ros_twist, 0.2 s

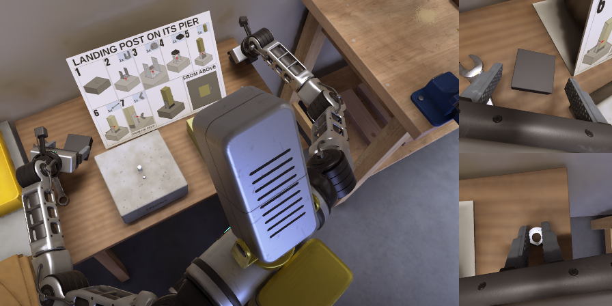R 584 -489 785, 50 -6 -86, -11 -99 0, 18. L 636 132 829, 44 -55 -71, -78 -62 0, 89. Base. Camera -3 219 1914, 26 -35 -90, -69 -72 7

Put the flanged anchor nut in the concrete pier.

right_twist: {linear: {x: -0.001, y: 0.001, z: 0.097}, angular: {x: 0.00, y: 0.00, z: 0.00}}
right_gripper: {position: 0.000}
left_twist: {linear: {x: 0.000, y: 0.000, z: 0.000}, angular: {x: 0.00, y: 0.00, z: 0.00}}
left_gripper: {position: 0.089}
cmd_vel: {linear: {x: 0.000, y: 0.000}, angular: {z: 0.00}}
